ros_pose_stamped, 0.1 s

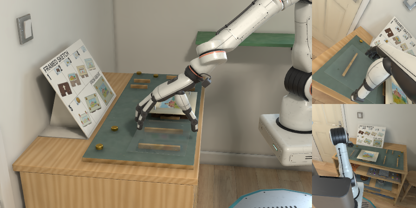R 597 161 75, 2 -2 -100, 99 -17 2, 136, tips 21 -26 169, 30 159 171, 6 160 172, -18 160 166, -39 156 140. Base. Camera 709 1332 664, -6 -92 -39, -100 7 -1
pose: {position: {x: 0.5971, y: 0.1608, z: 0.0752}, orientation: {x: 0.764, y: 0.645, z: 0.000, w: 0.013}}
gripper: {position: 0.1363}
thumb: {thumb_x: 0.0212, thumb_y: -0.0265, thumb_z: 0.1692}
index: {index_x: 0.0303, index_y: 0.1590, index_z: 0.1707}
middle: {middle_x: 0.0056, middle_y: 0.1599, middle_z: 0.1718}
ring: {ring_x: -0.0176, ring_y: 0.1601, ring_z: 0.1663}
little: {little_x: -0.0394, little_y: 0.1559, little_z: 0.1399}
base: {forward: 0.0000, left: 0.0000, turn_left: 0.000}

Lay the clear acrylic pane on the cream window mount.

pose: {position: {x: 0.5973, y: 0.1632, z: 0.0604}, orientation: {x: 0.763, y: 0.646, z: 0.004, w: 0.011}}
thumb: {thumb_x: 0.0213, thumb_y: -0.0262, thumb_z: 0.1691}
index: {index_x: 0.0304, index_y: 0.1592, index_z: 0.1707}
middle: {middle_x: 0.0060, middle_y: 0.1599, middle_z: 0.1718}
little: {little_x: -0.0397, little_y: 0.1580, little_z: 0.1386}
base: {forward: 0.0001, left: 0.0002, turn_left: 0.000}
